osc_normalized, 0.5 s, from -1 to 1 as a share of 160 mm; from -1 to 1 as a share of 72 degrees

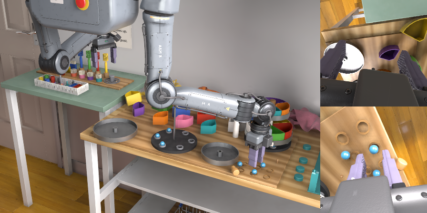R 239 -530 68, 0 0 -100, -96 29 0, 31. L 439 266 257, 0 0 -100, 95 -32 0, 94. Base. Camera -1008 -799 830, 81 43 -41, 47 -88 1

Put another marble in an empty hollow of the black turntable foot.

[-0.001, 0.000, -0.051, 0.000, 0.000, 0.000, 0.33, 0.000, 0.000, 0.000, 0.000, 0.000, 0.000, -1.00, 0.000, 0.000, 0.000]
